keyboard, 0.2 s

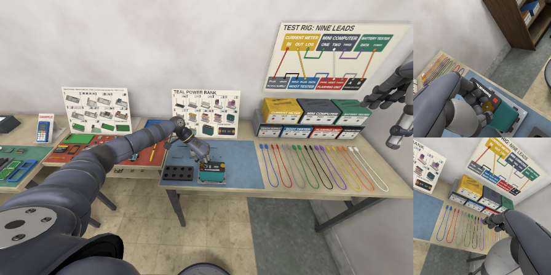R 316 180 223, 0 100 0, 34 0 94, 96, tips 15 -12 123, 21 106 124, 4 106 125, -13 107 122, -28 104 102. L -23 621 437, 10 99 -5, -88 11 46, 6, tips 18 -35 123, 20 -65 126, 5 -48 120, -9 -41 57, -21 -41 51. Base. Camera 740, 0 71 70, 100 0 0

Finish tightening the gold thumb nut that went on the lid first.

L> e8 x6 index -1 1 -2 middle 1 -1 0 ring -1 -1 0 little 0 -1 -1
